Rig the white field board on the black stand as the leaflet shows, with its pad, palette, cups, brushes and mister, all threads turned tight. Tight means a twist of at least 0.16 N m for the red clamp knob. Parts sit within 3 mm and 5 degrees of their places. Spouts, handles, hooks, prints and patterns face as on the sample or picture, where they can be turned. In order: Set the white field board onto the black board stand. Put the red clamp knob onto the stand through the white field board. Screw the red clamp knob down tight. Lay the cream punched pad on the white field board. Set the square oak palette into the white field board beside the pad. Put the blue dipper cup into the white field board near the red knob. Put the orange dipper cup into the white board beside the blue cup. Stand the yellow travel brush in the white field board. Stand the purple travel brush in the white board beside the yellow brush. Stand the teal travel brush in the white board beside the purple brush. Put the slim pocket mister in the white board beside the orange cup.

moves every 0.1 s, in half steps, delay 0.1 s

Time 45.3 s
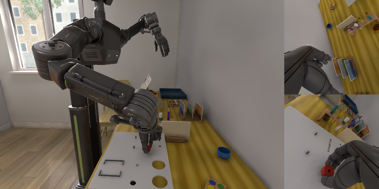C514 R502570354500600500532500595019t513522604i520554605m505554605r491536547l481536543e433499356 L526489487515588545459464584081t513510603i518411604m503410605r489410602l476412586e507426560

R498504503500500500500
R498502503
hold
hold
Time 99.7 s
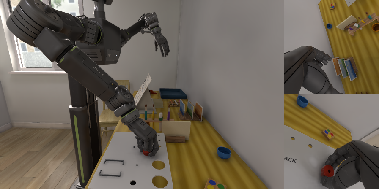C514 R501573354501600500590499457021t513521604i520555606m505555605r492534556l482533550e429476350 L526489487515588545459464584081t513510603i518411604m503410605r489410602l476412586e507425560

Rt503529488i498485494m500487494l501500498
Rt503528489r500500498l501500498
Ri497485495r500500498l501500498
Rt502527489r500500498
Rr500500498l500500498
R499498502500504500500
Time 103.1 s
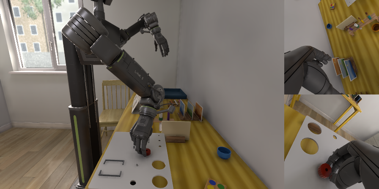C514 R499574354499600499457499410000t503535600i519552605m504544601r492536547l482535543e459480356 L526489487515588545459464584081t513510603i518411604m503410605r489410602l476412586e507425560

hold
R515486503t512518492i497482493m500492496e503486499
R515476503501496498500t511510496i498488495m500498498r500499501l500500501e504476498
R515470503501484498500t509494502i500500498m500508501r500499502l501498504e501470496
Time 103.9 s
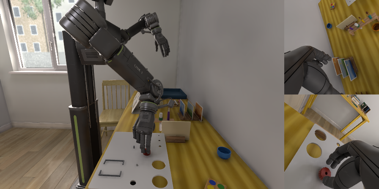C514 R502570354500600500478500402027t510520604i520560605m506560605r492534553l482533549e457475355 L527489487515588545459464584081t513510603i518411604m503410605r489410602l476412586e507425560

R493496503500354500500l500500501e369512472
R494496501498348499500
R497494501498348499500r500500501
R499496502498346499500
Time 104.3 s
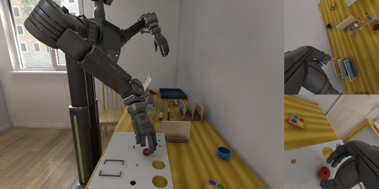C514 R501570354499600501553501415032t512517604i520561605m505561605r492534555l482533550e439476350 L526489486515588545459464584081t513510603i518411604m503410605r489410602l476412586e507425560

R498496503498354499500
R496496502499392497500
hold
R497494501501474496500
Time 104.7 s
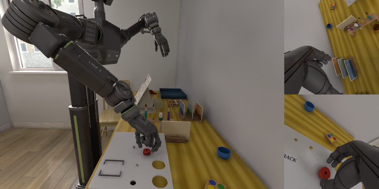C514 R501570354499600499596501471032t512517604i520561605m505562605r492534555l482533550e427474350 L526489487515588545459464584081t513510603i518411604m503410605r489410602l476412586e507425560

hold
R499498502
hold
hold
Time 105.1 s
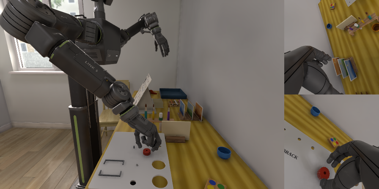C514 R501569354500600500598500478032t512517604i520561605m505562605r492534555l482533550e425473350 L526489487515588545459464584081t513510603i518411604m503410605r489410602l476412586e507425560

R499506502
R499516502
R501520503
R501520503
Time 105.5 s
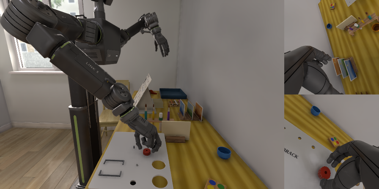C514 R501571354500600500597500478032t512517604i520561605m505562605r492534555l482533550e426474350 L526489487515588545459464584081t513510603i518411604m503410605r489410602l476412586e507425560

R501514503
R499510502
hold
hold
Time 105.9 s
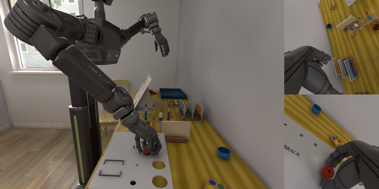C514 R502574354500600500597500478032t512517604i520561605m505562605r492534555l482533550e428475350 L526489487515588545459464584081t513510603i518411604m503410605r489410602l476412586e507425560

hold
Rt500502500i500499500m500497500
Rt500504500i500496500m500495500
hold
Rt500503500i500496500m500495500
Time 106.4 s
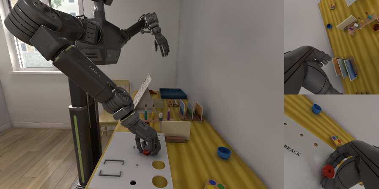C514 R502574354500600500597500478026t512519604i520559605m505558605r492534555l482533550e428475350 L526489487515588545459464584081t513510603i518411604m503410605r489410602l476412586e507425560

Rt500498500i500496500m500495500
Rm500495500
Ri500496500m500500499
Ri500496500m500501499
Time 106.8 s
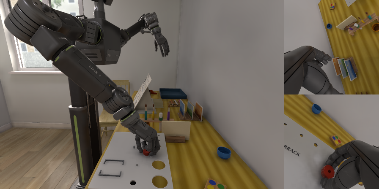C514 R502574354500600500597500478023t512518604i520555605m505554606r492534555l482533550e428475350 L526489487515588545459464584081t513510603i518411604m503410605r489410602l476412586e507425560

Rt500501500i500501500m500499499
Rt501512498i499496498m500493498r500500499l500500499
Rt502522494i498491497m499488496r500500497l500500498
Rt502524492i498489496m499487495l501500498
Rr500500498l501500498
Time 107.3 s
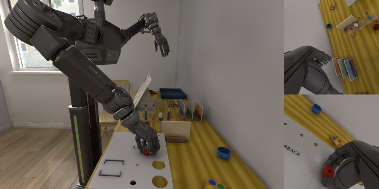C514 R502574354500600500597500478019t512522604i520553605m505553605r492534553l482533549e428475350 L526489487515588545459464584081t513510603i518411604m503410605r489410602l476412586e507425560

Rt503524491i498488496m500487494r500500498l501500498
Rt504525491m500486494r500500498
Ri498488496r500500498l500500498
R499498502500502500500r500500498l500500498
R499498502500514500500
R499498502500528500500r500501498l500501498
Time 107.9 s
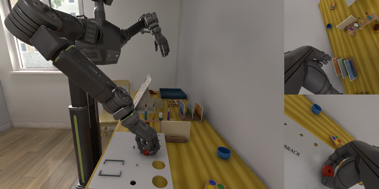C514 R502574354500600500597500477018t512522604i520553605m506553605r492534550l482533545e428475350 L526489487515588545459464584081t513510603i518411604m503410605r489410602l476412586e507425560

R498498503500526500500
R498498503500518500500
hold
Rt506526490m498485493r499501499l500501499
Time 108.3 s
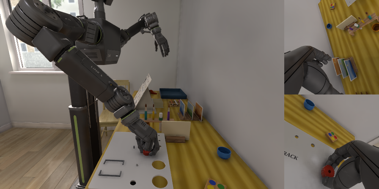C514 R502574354500600500594500465018t510522604i520553605m507553605r492535548l482534544e429476350 L526489487515588545459464584081t513510603i518411604m503410605r489410602l476412586e507425560

hold
hold
R499498502500516500500
R499498502500532500500
R499498502500544500500
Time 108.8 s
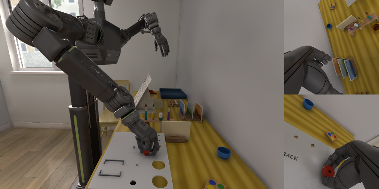C514 R502574354500600500593500463018t510522604i520553605m506553605r491536547l482535543e429476350 L526489487515588545459464584081t513510603i518411604m503410605r489410602l476412586e507425560

R497498501500546500500t509526490
R497498501500534500500
R496498502499520502500
hold
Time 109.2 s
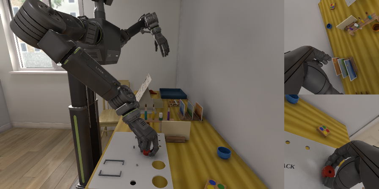C514 R502574354500600500583500444018t510522604i520552604m506554605r491536547l482535543e431477350 L526489487515588545459464584081t513510603i518411604m503410605r489410602l476412586e507425560

Rt510526490i498490497m498484492
hold
hold
R497498501500516500500
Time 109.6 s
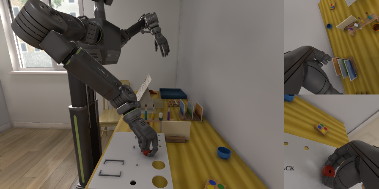C514 R502574354500600500581500441017t511523604i520552605m504553605r491536547l482535543e431477350 L526489487515588545459464584081t513510603i518411604m503410605r489410602l476412586e507425560

R497498501500532500500
R497498501500544500500i498488495
R497498501498548499500
R499498502498536499500
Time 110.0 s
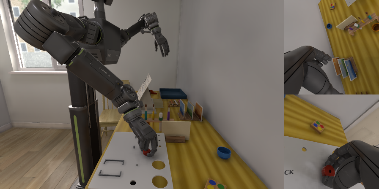C514 R502574354500600500573500431017t511523604i521552605m503553605r491536547l482535543e433478350 L526489487515588545459464584081t513510603i518411604m503410605r489410602l476412586e507425560

hold
R497498501500510500500
hold
hold
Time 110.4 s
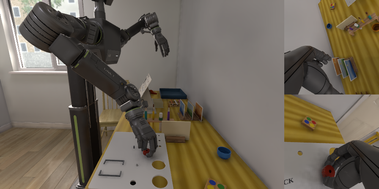C514 R502574354500600500561500421017t509523603i521551604m503553605r491536547l482535543e435479350 L526489487515588545459464584081t513510603i518411604m503410605r489410602l476412586e507425560

hold
R499498502500516500500t512525490
R499498502500532500500
R499498502500546500500
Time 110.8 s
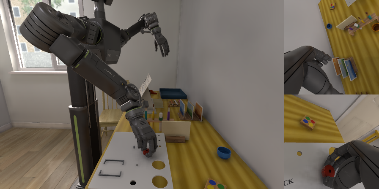C514 R502574354500600500558500419016t509523603i521552605m503553605r491536547l482535543e436479350 L526489487515588545459464584081t513510603i518411604m503410605r489410602l476412586e507425560

R499498502500548500500
R501498506500536500500t513525490i496487495m501487494
hold
hold
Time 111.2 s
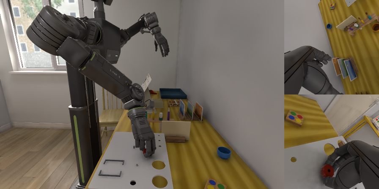C514 R501574353500600500539500408016t508523603i520553605m503551604r491536547l482535543e439481351 L526489486515588545459464584081t513510603i518411604m503410605r489410602l476412586e507425560

Rt515526490
hold
hold
Rt504514496i499493498m501492497
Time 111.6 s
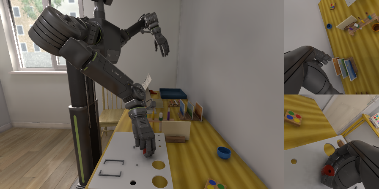C514 R502574353500600500537500407017t514522604i520553605m503552605r491536547l482535543e440481351 L526489487515588545459464584081t513510603i518411604m503410605r489410602l476412586e507425560

Rt494500500i501500500m500499500
Rt494499500i500501500m500500499
Rt496499499i500502500m500501499
R499498502t498499499i499502500m500501499
Rt499498499i500503500m500501500
